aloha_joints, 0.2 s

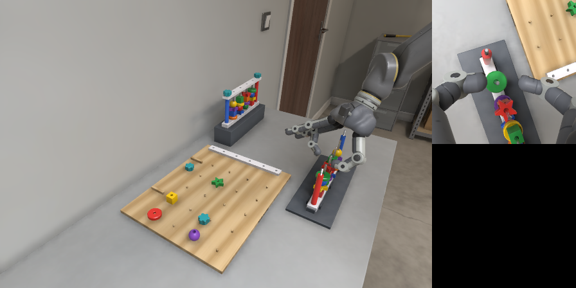R joints 74 32 40 121 11 41 -40, 500 -177 153, 34 41 -85, 87 -47 12, 39, tips 0 -34 158, 30 125 157, 0 29 160, -30 125 157. Torso joints 779. Base. Camera 469 536 595, 40 -76 -52, -88 -47 1
[1.296, 0.559, 0.699, 2.111, 0.187, 0.707, -0.703, 0.26, 0.000, -0.034, 0.158, 0.030, 0.125, 0.157, 0.000, 0.029, 0.160, -0.030, 0.125, 0.157, 0.779, 0.000, 0.000, 0.000]

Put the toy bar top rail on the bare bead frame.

[1.204, 0.525, 0.652, 2.048, 0.203, 0.706, -0.549, 0.23, 0.000, -0.030, 0.157, 0.030, 0.124, 0.158, 0.000, 0.027, 0.159, -0.030, 0.123, 0.158, 0.779, 0.000, 0.000, 0.000]
